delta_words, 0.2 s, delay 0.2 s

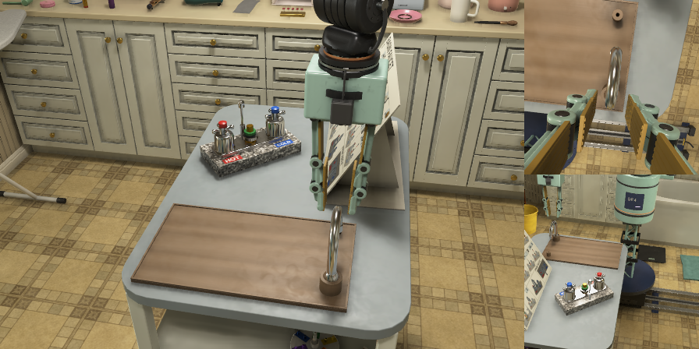R 116 562 753, -2 100 -3, 97 1 -23, 40. Base. Camera 765, -1 56 83, 100 3 0

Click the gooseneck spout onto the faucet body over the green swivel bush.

R down 4 tipnear 1 B500500500
